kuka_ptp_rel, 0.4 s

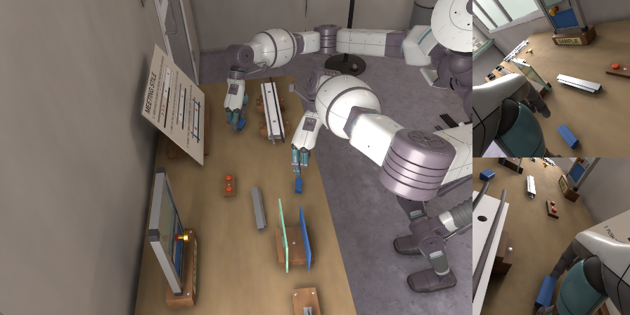R joints 106 46 -59 87 94 -72 -31, 838 -204 22, 0 1 -100, 42 91 0, 32, tips 22 21 153, 22 91 154, 9 55 90. L joints 151 32 -108 120 86 -107 145, 645 108 104, 0 0 -100, -46 -89 0, 48, tips 21 -11 153, 21 -104 155, 9 -54 93. Torso joints 289. Base. Camera 810 964 1024, 3 -70 -71, -99 5 -10

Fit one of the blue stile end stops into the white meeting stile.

R: PTP_REL {A1 2.07, A2 -0.33, A3 1.02, A4 -0.16, A5 0.60, A6 -2.50, A7 1.09}
R: GRIP(16.0)
R: SET_thumb({thumb_x -0.3, thumb_y 4.5, thumb_z -2.5})
R: SET_index({index_x 1.2, index_y -5.3, index_z -2.4})
R: SET_middle({middle_x 0.1, middle_y 0.2, middle_z -5.6})
L: GRIP(47.9)
